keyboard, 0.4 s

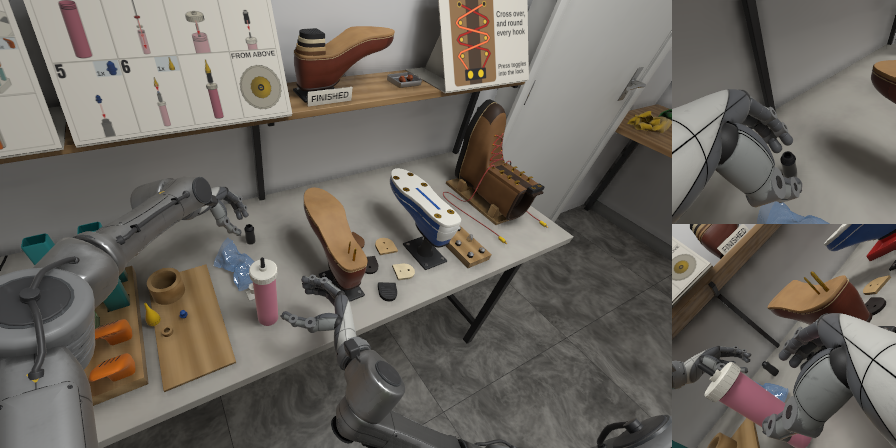R -35 594 423, -91 13 40, 40 1 92, 71, tips 12 8 134, 25 95 135, 6 95 135, -11 95 131. L -202 597 648, 48 87 10, 3 9 -100, 40, tips 14 -23 134, 25 -79 135, 6 -79 135, -11 -44 71. Base. Camera 713, 5 67 74, 100 -7 0

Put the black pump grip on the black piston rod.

L> a15 f19 w30 k4 q16 l2 x1
